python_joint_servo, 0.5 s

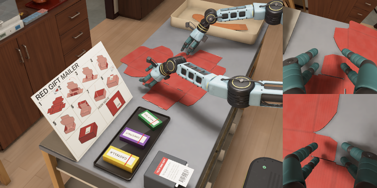R joints 95 23 -113 45 -65 51 -70, 717 -190 874, 40 24 -88, 0 -97 -26, 50, tips 19 -33 131, 19 33 131, -19 33 131, -19 -33 131. L joints 82 19 -86 43 -108 38 -54, 787 163 893, 72 -18 -67, 0 -96 26, 50, tips 19 33 131, 19 -33 131, -19 -33 131, -19 33 131. Torso joints 619. Base. Camera 252 1198 1764, 37 -67 -64, -88 -47 -1
right.servo_j([1.665, 0.396, -1.974, 0.788, -1.136, 0.897, -1.219])
right.gripper.move(0.050)
right.move_thumb(0.019, -0.033, 0.131)
right.move_index(0.019, 0.033, 0.131)
right.move_middle(-0.019, 0.033, 0.131)
right.move_ring(-0.019, -0.033, 0.131)
left.servo_j([1.429, 0.333, -1.501, 0.747, -1.883, 0.665, -0.935])
left.gripper.move(0.050)
left.move_thumb(0.019, 0.033, 0.131)
left.move_index(0.019, -0.033, 0.131)
left.move_middle(-0.019, -0.033, 0.131)
left.move_ring(-0.019, 0.033, 0.131)
torso.move(0.619)
base.move(0.000, 0.000, 0.000)

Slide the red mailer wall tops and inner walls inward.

right.servo_j([1.665, 0.397, -1.975, 0.790, -1.137, 0.895, -1.217])
left.servo_j([1.405, 0.319, -1.505, 0.720, -1.886, 0.635, -0.942])
